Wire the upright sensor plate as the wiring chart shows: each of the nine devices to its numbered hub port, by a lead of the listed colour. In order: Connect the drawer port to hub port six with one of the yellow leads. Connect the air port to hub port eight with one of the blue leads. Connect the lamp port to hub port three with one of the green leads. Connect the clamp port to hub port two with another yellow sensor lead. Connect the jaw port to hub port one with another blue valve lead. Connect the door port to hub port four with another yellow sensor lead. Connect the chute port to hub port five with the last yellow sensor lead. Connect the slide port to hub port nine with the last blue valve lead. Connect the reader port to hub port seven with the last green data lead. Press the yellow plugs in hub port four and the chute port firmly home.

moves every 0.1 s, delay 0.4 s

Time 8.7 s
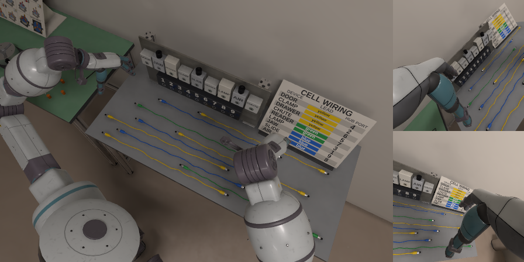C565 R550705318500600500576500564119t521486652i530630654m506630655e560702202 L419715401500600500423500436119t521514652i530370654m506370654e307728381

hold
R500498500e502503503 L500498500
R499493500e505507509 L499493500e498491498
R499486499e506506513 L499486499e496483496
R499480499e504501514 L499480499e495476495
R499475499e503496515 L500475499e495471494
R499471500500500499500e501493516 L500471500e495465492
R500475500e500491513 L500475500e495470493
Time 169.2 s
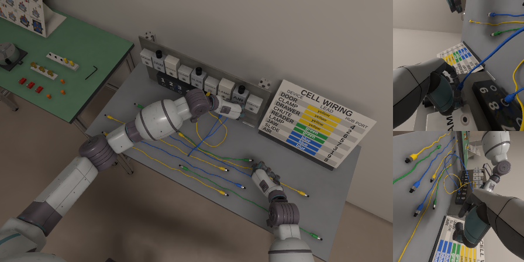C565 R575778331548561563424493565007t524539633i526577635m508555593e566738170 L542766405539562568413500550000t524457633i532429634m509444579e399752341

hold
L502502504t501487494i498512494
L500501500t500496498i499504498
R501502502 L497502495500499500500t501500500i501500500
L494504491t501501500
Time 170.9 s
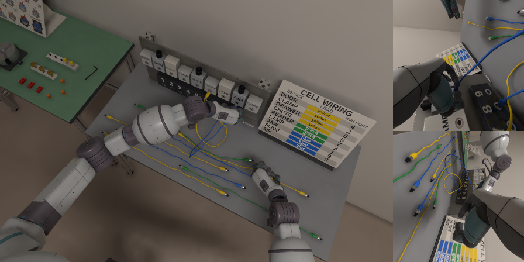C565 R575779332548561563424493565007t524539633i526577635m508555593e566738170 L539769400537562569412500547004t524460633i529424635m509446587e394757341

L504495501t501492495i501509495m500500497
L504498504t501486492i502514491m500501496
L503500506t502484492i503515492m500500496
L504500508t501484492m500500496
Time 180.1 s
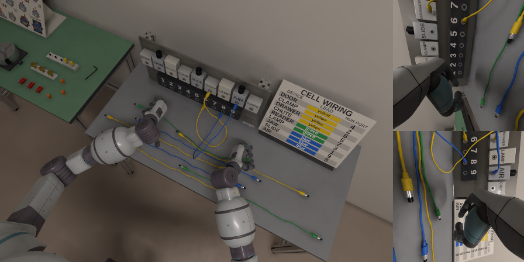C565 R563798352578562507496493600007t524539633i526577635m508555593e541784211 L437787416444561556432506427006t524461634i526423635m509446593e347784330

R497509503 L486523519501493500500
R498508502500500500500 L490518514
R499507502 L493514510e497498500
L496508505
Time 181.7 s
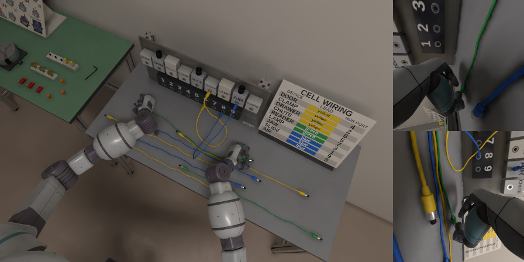C565 R562814355579561499507493600007t524539633i526577635m508555593e533791217 L417814434432561540455507411006t524461634i526423635m509446593e347788327

R500501513 Lt501500500
R500501508 L499504501
R500503502 Lt502500500
R500506498
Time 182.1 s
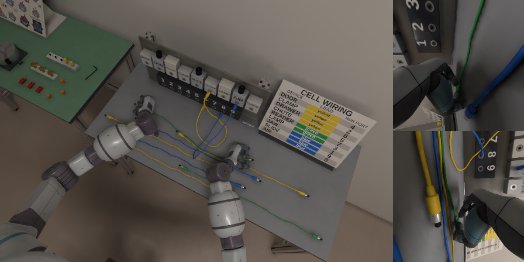C565 R563816357579561499507493600007t524539633i526577635m508555593e533791219 L417817434432561540454508411006t523461633i526423635m509446593e347789326

R500507498 L500504500
R500505499 Lt503500501
Rt501500501
hold
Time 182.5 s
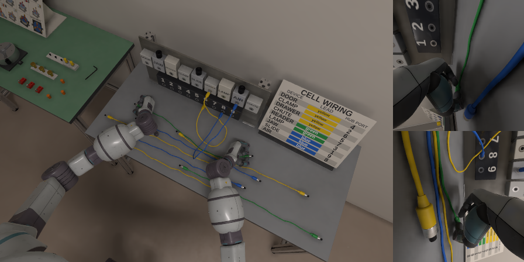C565 R563817360579561499507493600007t524539633i526577635m508555593e532791222 L417818434432561540454508411006t523461633i526423635m509446593e347789326

R500504500
Rt501501501i500498500 Lt502499501i500502500
Rt501504501i500495500 Lt502496500i501505500
Ri501495500 Lt501496500
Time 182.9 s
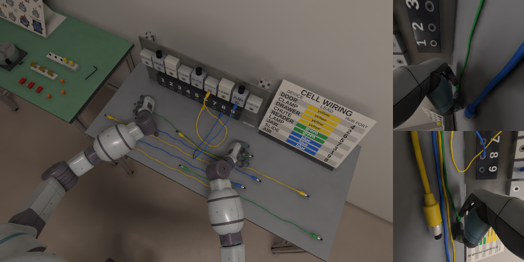C565 R563817360579561499507492599006t523540633i526577635m508555593e531791221 L417818434432561540454508411006t523460633i526423635m509446593e347789326

Rt501504500i501494500 Lt501496500i501505500
Rt501499499i500499499 Lt501502500i500501499
Rt501503497i501494497m500500498 Lt501497498i501505497m500500499
Rt502509495i502490494m500499496 Lt502492496i502510495m500500496
Rt502513494i503487493 Lt502488495i502513494
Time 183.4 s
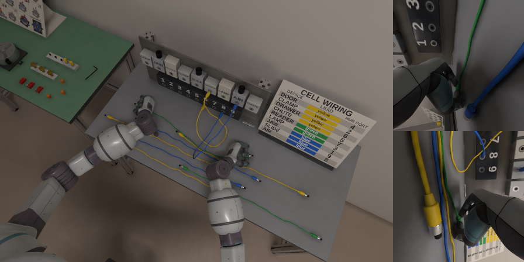C565 R562817360579561499507492599002t523543634i526575636m508555593e531791221 L417817434432561540454508411001t524457633i527425636m509446593e347789326

R500503500t502511496m500500496 L500503500m500500496
R499499500i502487494m500500496 L502498499t502488495m500500496
R497493500500500500500m500500496 L503493498i503513494m500500496
R495486500t501511495i502486493m500500496 L505485497500500500500t501489495i502511495m500500496
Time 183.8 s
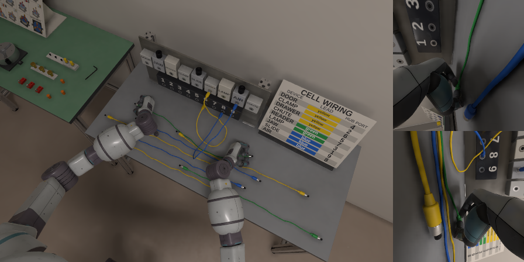C565 R563817360579561499507492599000t524544632i527574635m508554589e531791221 L417818435432561540455508411000t524457632i527426634m509446589e347789326

R493480500t500508496i502490495m500500496 L506481497t501494497i501507497m500500496
R492480500t499504498i501494497m500500496 L507480496t500495498i500506498m500500496
R493482501m500500496 L506482497t501495498m500500496
R496489501m500501497 L504489498m500499497e501495504
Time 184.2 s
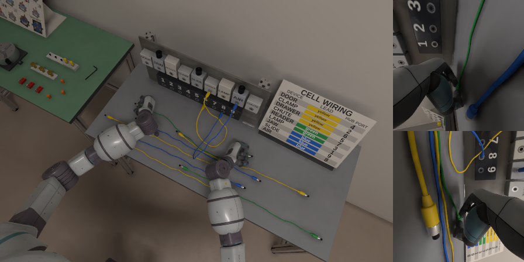C565 R562816360579561499507492599000t525544632i527574635m508554585e532791221 L418816434432561540454507411000t524457633i527427635m509446585e347789326

hold
hold
hold
hold
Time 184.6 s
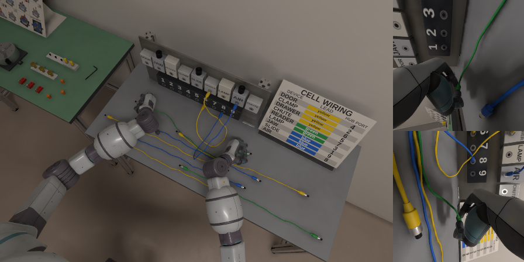C565 R559807360579561500507492599000t524543632i527574635m508554580e532790222 L420808433432561540454508411000t524457633i527427635m509446580e348787328

R494498494 L498498489
R487496487e503501491 L495495477
R481493480 L491492465
R479491476t501505498i501493496 L488489459t501493497i501507496
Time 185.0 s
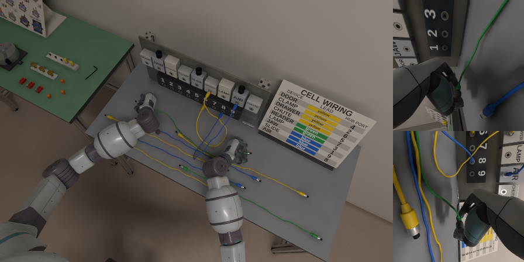C565 R559807360579561499507492599001t524544632i527574635m508555579e532789223 L420808433432561540454508411001t524457633i527427636m509445579e348786328

R476490472t501506498i501492496 L486488455t501492497i502508496e475507489
R475490470t501508497i502491495 L484488454t501491496i502509495e474505489
R476490468t501509496i502489494 L481488454t501489495i502511494e474505488
R476490466t501511496i502488494 L480487454t502488494i502512493e475504488
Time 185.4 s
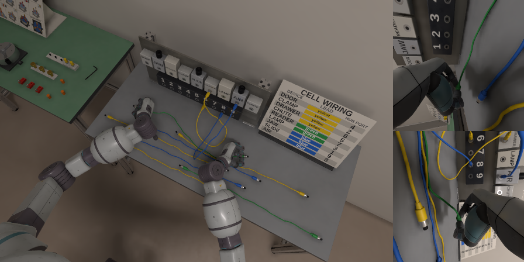C565 R553805354579561500506492599001t524543632i527574635m508555579e533790219 L418805422432562541454508412001t524457633i527427636m509445579e344789326

R477489465t502512495i503487493 L480482456t502487494e478502491
R479488465 L482476460e482499494
R480486467t502513494i503486492 L488467470e493496502
R481480470t501512494 L496458482499499501500e503491511
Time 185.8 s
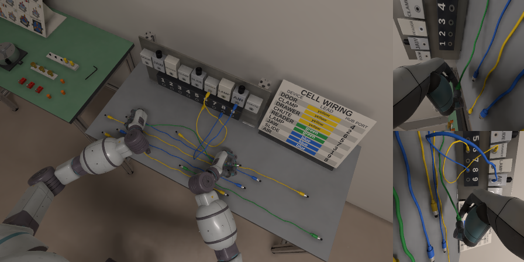C565 R543801341579561500506492599000t524544632i527573635m508555579e534792211 L411800403433562541454509412000t524457633i527427635m509445579e332791321

R483473478 L504456495499504501500
R487466488 L511460504499510501500
R491462499499498500500e506491518 L516469509499515501500
R494460509499495500500e509486522 L520477511499517501500
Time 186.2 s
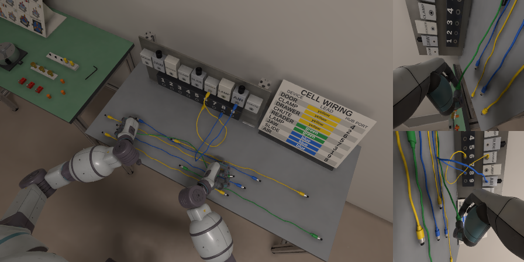C565 R534795327579561501506491599000t525544633i528573636m508555579e535793202 L405788388433562541453509412000t524457633i527427635m509445579e324791318

R497462517499491500500 L524486511500518501500
R497467523499488500500t501511495i502487493 L527494510500519501500
R496474527499486499500t501512494i502486492 L528501509499519500500
R495479529499484499500 L527504508499519500500
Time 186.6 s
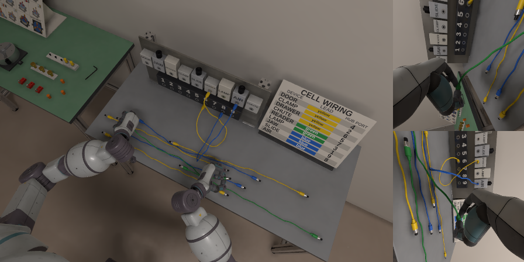C565 R528779324579561503502492600000t525544633i528573636m508555579e538789206 L411772391441561553437506422000t524457633i527427635m509445579e325784325

R494485530499484500500 L526508507500519500500
R494489531499484500500 L525510507500520500500
R494492532499484500500 L524512507499520500500
R494495532500484500500 L523512507499519500500e486491502
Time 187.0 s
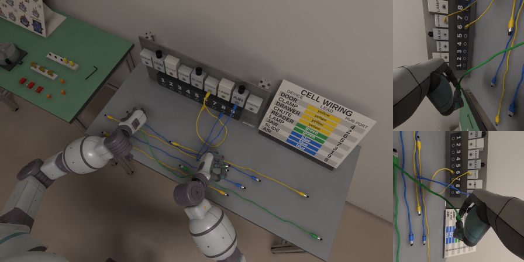C565 R526767335578560517483494598000t525544633i528573636m508555579e541783213 L423771395456561566419505441000t524457633i527427635m509445579e324782327

R493498531500484500500 L523513508499519500500
R493499531499484500500 L522513509499520500500
R493499532499484500500 L522513510499520500500
R494499532500484500500 L522512511500520500500
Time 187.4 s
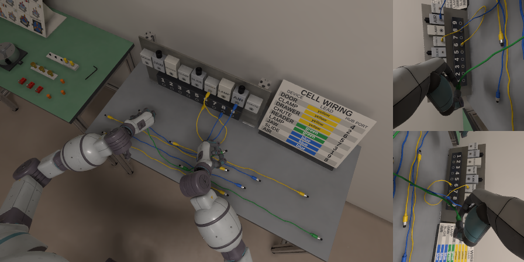C565 R524763349573560533462496592000t525544633i527573636m508555579e543778219 L435775398474560575406503465000t524457633i527427635m509445579e321780327

R494501532500484501500 L521513513499519499500
R495500533499484501500 L521514514499519500500
R497501534499485500500 L520513516499520500500
R499501536500485500500 L519514518499520500500
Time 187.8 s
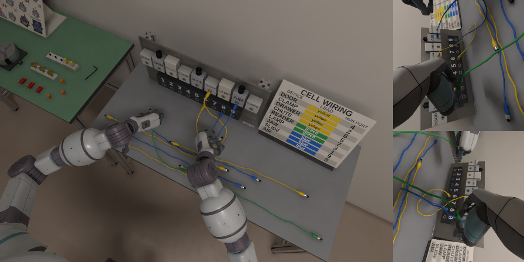C565 R521763361566560545445498583000t525544633i527573636m508555579e544775223 L444780402492560579401502488000t524457633i527427635m509445579e318777329

R500503538500484500500 L517514521499519500500
R503502539499484500500 L517514524499519500500
R507503539499488500500 L516514527499520500500
R509504538500492500500 L516514530499518500500
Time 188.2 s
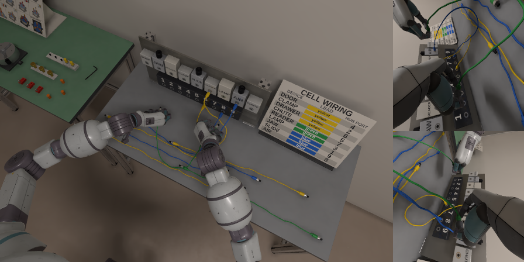C565 R518763378553561559426499568000t525544633i527573636m508555579e545768232 L455786408515561578402500519000t524457633i527427635m509445579e318769334

R510505535500495500500 L517515533499512500500
R510505530 L518515533499506500500
R511504525 L516515529
R510504519 L514512524
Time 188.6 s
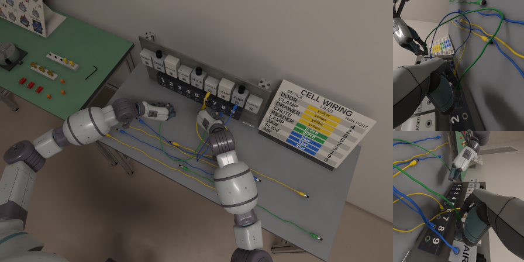C565 R519763392543562566416501555000t525544633i527573636m508555579e545763240 L461791417532562572409499541000t524457633i527427635m509445579e321761339

R507502515 L510509518
R505501510t500510496i502487493m500501499 L507506514
R503501505t499506498i501491495 L503503508t501489495i502511494
Rt500504499i501492496 Lt500493497i501507497m500499499
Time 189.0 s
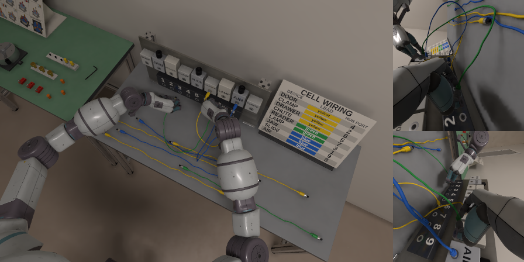C565 R523765404541562567415501552000t525544633i527573636m508555579e541760249 L469797430538562568413500549000t524457633i527427635m509445579e334761343

R500500500 Lt500495498i501505498
Rt500505498 Li501505497
Ri501493496
hold
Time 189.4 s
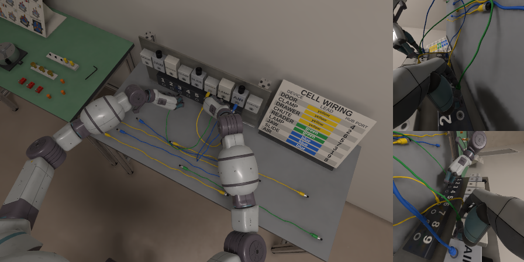C565 R525766408541562567415500552001t524544633i527573636m508556578e539758253 L472800435538562568413500549000t524457633i527427635m509445579e341762344

R500500501 L500500502
R501500504 L501499504
R501500504 L502499505
L502500505
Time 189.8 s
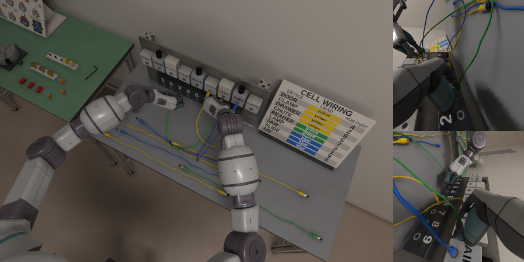C565 R525766408541561567415500552001t524543633i527573635m508556578e539758253 L471799435538562568413500548001t524457633i527427635m509444578e341762344

L502500504
hold
hold
hold
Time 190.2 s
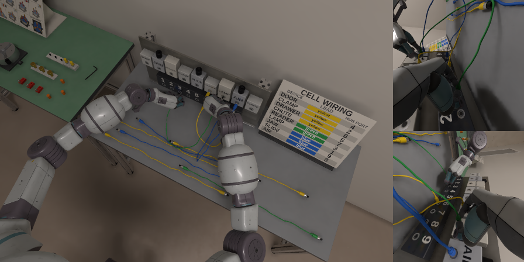C565 R525766409541561567415500552001t524543633i527573635m508556578e538758254 L472799437538562568413500548001t524457633i527427635m509444578e343762344

R501500502 L501501501
R502500503 L501501502
R502500503 L502500503
R501500502 L501500503
R501500502 L501500502
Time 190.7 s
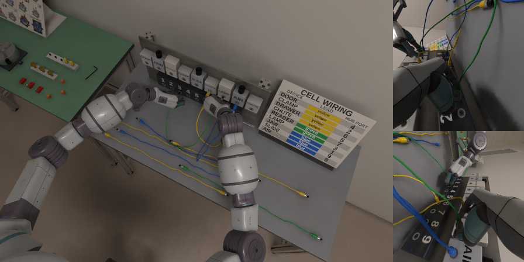C565 R526766409541561567415500552001t524543633i527573635m508556578e538758254 L472799437538562568413500548001t524457633i527427635m509444578e344762345

R501500502 L501500502
hold
Rt500506498i501492496 Lt501494497i501506497
Rt501507497i502491495 L500501501t501493497i501508497
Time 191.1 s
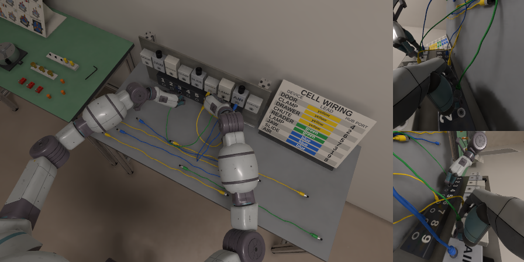C565 R526766410541561567415500552001t524543633i527573635m508556578e538758255 L473799438538562568413500548001t524457633i527427635m509444578e345762345

Rt501509497i502490495 Lt501491496i502509496
Rt501512495i503487493m500500501 Lt501488495i502511495m500500501
R501501502t501515493i503485491 L501501502t502486493i503514493
R502502503i503484491 L502502503t502487494i502513494
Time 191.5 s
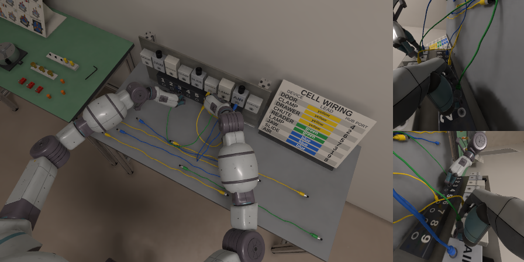C565 R526766411541561567415500552001t524543633i527573635m508556578e538758255 L473799439538562568413500548001t524457633i527427635m509444578e345762345

Rt501514494i502485492 Lt502486493i503514493
R502502503t501515493i502484490 L501502503t502485492i503515492
L501502503i502515492
R502501503 L502502503
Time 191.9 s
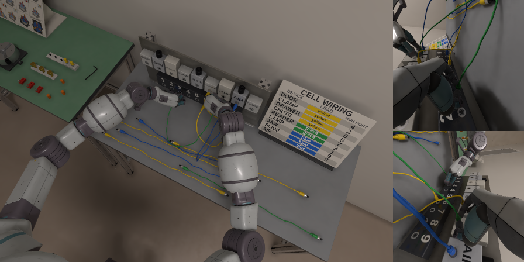C565 R526766411541561567415500552001t524543633i528573635m508556579e538758255 L473799439538562569413500548001t524457633i527427635m509444579e346762345

R502501503
R503502504 L502501503
L502501504
R503502504
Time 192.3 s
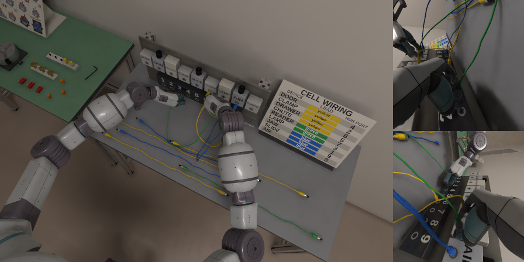C565 R526766411541561567415500552001t524543633i527573635m508556579e537758255 L473799439538562568413500549001t524457633i528428635m509444579e346762345

R504502505 L503501505
R504502506 L503502507
R505502508 L504502508
R506503509 L504502509
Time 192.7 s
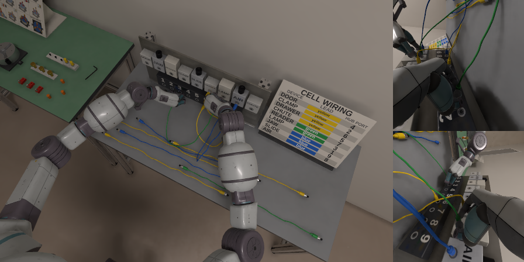C565 R527766412541561567415500552001t524543633i527573635m508556579e537757256 L473799439538562569413500549001t524457633i527428635m509444579e347762345

R506503509 L505502510
R507504510 L505503510
L504502508e505496503
R505504507t502517492i503485493 Le505496503
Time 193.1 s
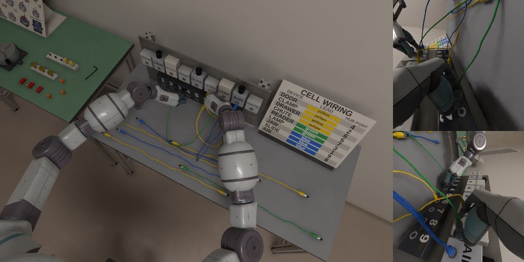C565 R527766412541561567415500552001t524543633i527572635m508556579e537757257 L474799440538562569413500549001t525457632i527428635m509444579e348762345

hold
R505504507
L504503508
hold
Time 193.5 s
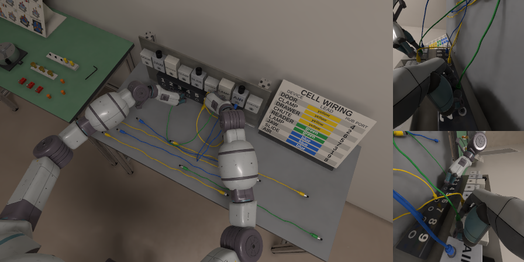C565 R527765413541561567414500552001t525543633i528572634m508556579e536757258 L474799441538562569413500549001t525458632i527428635m509444579e349761346

R504505506 L503502508
R502504503 L501502503
R501504499 L499501499
R501503499 L499501499
R501503500 L499501499
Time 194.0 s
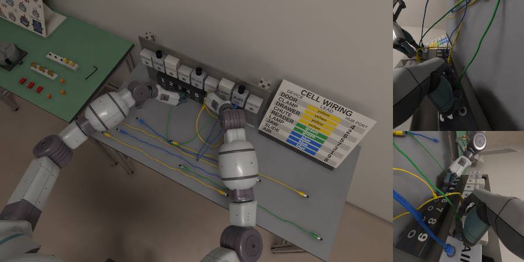C565 R528765414541561568414500552001t526543633i530572634m508556579e536756258 L474799441538562569413500549001t525458632i527428635m509444579e349761346

hold
hold
hold
R501501500t501512494i500487493 L500500500t501488495i502512494
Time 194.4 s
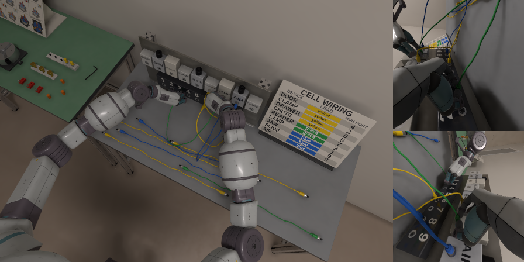C565 R528765413541561567415500552000t525543633i530572635m508556579e537757257 L474799441538562569412500548001t525457632i527428635m509444579e348761346

R500499499500500500500t500504498i499496498 L499499499t501496498i501504498
R496495493t500499500i501500500 L496494492t500501500i500499500
R492490486i501501500 L491487483
R486486476t501499500 L485480472t500501500
R483485469t500498500i499503500m500499502e514502479 L481478466t500503500i499497500m500501503e459492496
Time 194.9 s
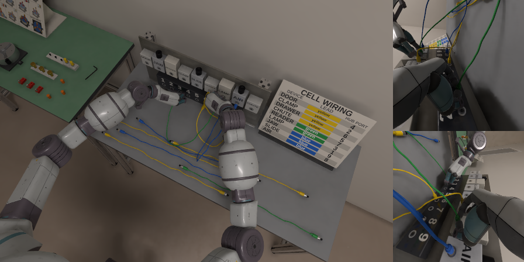C565 R528765413541561567415500552000t525543633i529572635m508556579e537757257 L474799441538562568412500548001t524457633i527427636m509444579e348761345

R481490465500502500500t500497500i498504500m500499507e514504476 L479482462500496499500i499496500m500502508
R482496466500503501500i498504500m500500507 L481486464500492499500m500502509
R488500479500502501500i498502500m500500507 L488492476m500501509
R496500493i498501500m500500506 Lt500501501m500500506
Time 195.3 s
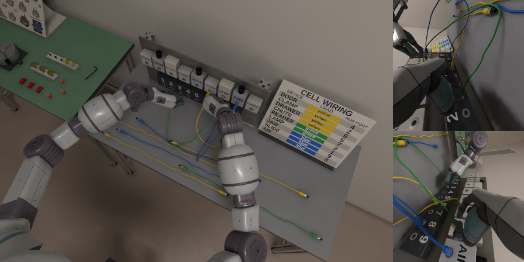C565 R523760404541561568415500552002t525542633i530574635m508556579e541758251 L469792431537562569412500548003t524458633i527426636m509444580e335759344

Rm500499506 L500502500499500500500
hold
R500500500 Lm500500501
Rm500500501
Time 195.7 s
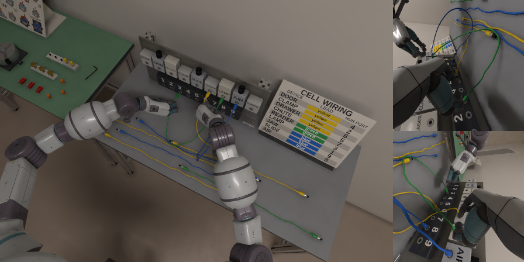C565 R518759395543561567416499555006t525540633i528577635m508555587e544760244 L463788420533561572409500541006t524460633i526423636m509446590e324757342

hold
hold
R500500500 L499500500
hold
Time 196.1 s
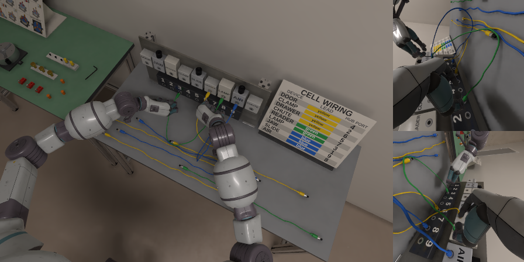C565 R518760395543561566416500555006t525540633i527577635m508554592e544760244 L463789421533562571409501541006t524461634i526423636m509446592e324757342

hold
hold
hold
Le503507498
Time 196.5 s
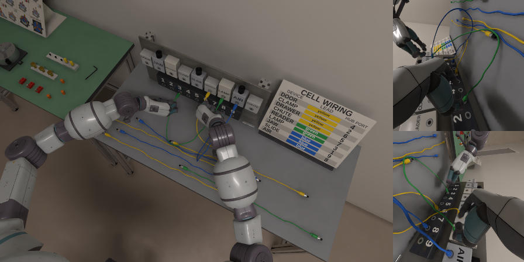C565 R518759395543561566416500555006t525540633i527577635m508554593e544760244 L463789421533562571409501541006t524461634i526423636m509446592e324757342

L501500500e507518493
Le510526489
Le513529488
Le514530487
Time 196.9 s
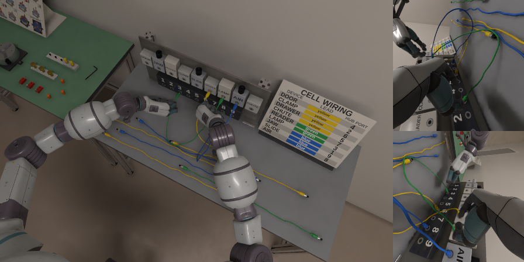C565 R518759395543561566416500555006t525540633i527577635m508554593e544760244 L463788421533562571409501541006t524461634i526423636m509446592e323757342

Le516530486
Le518529486
Le520528485
Le522528484
